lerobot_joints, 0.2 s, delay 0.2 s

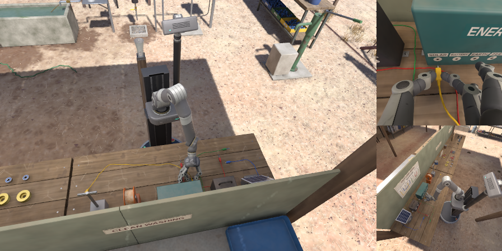R joints -6 38 12 130 57 -44 78, 622 69 63, 67 -18 -72, -23 -97 3, 9, tips 0 -19 175, 30 93 177, 0 13 177, -30 92 177. Torso joints 845. Camera 1230 -258 1554, -57 24 -79, 32 94 6
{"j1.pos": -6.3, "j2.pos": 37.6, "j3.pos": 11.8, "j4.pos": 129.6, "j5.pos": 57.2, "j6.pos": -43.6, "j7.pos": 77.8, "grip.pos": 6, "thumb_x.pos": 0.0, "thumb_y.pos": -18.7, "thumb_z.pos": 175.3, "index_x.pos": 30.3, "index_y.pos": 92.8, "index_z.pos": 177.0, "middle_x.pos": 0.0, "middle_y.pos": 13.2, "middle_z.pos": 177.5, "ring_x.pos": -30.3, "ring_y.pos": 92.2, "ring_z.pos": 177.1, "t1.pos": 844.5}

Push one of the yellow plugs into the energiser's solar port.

{"j1.pos": -6.0, "j2.pos": 38.2, "j3.pos": 11.3, "j4.pos": 127.4, "j5.pos": 56.7, "j6.pos": -42.7, "j7.pos": 76.7, "grip.pos": 0, "thumb_x.pos": 0.0, "thumb_y.pos": -3.5, "thumb_z.pos": 169.2, "index_x.pos": 30.3, "index_y.pos": 93.8, "index_z.pos": 177.0, "middle_x.pos": 0.0, "middle_y.pos": -8.0, "middle_z.pos": 167.4, "ring_x.pos": -30.3, "ring_y.pos": 93.7, "ring_z.pos": 177.0, "t1.pos": 844.5}
